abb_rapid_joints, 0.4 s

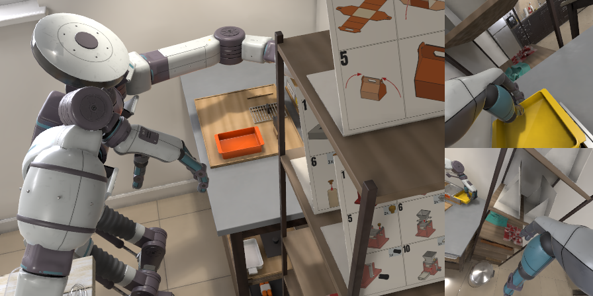R joints 130 83 -37 137 -73 110 -124, 383 -341 1305, 0 0 -100, 100 0 0, 119, tips 21 -14 152, 30 130 154, 6 130 155. L joints 112 40 -85 69 121 -62 -62, 875 171 916, 3 -11 -99, -18 98 -12, 0, tips 22 -48 152, 35 -66 154, 8 -65 154. Torso joints 399. Base. Camera 613 -1042 2038, -11 73 -67, 99 5 -10
T_ROB_R: MoveAbsJ [130.2,82.6,-37.4,136.9,-72.8,110.1,-124.2], vmax, fine, tool0;
T_ROB_R: g_MoveTo 119.0;
T_ROB_R: Set_thumb [21.3,-13.6,151.9];
T_ROB_R: Set_index [29.9,129.6,153.6];
T_ROB_R: Set_middle [5.7,130.3,154.5];
T_ROB_L: MoveAbsJ [111.9,40.1,-85.1,68.9,121.4,-61.8,-61.6], vmax, fine, tool0;
T_ROB_L: g_MoveTo 0.0;
T_ROB_L: Set_thumb [21.7,-48.4,152.2];
T_ROB_L: Set_index [35.2,-65.7,154.2];
T_ROB_L: Set_middle [8.4,-64.7,153.9];
Set_torso [398.8];
Set_base [0.0,0.0,0.0];

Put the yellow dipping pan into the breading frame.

T_ROB_R: MoveAbsJ [130.4,82.4,-37.3,136.9,-72.7,110.3,-124.1], vmax, fine, tool0;
T_ROB_R: Set_thumb [21.2,-13.5,151.9];
T_ROB_R: Set_index [30.0,129.5,153.6];
T_ROB_L: MoveAbsJ [112.0,42.6,-85.4,69.5,122.9,-62.6,-62.9], vmax, fine, tool0;
T_ROB_L: Set_thumb [23.6,-81.5,136.5];
T_ROB_L: Set_index [30.0,-49.2,146.8];
T_ROB_L: Set_middle [7.0,-48.0,144.4];
Set_torso [397.9];
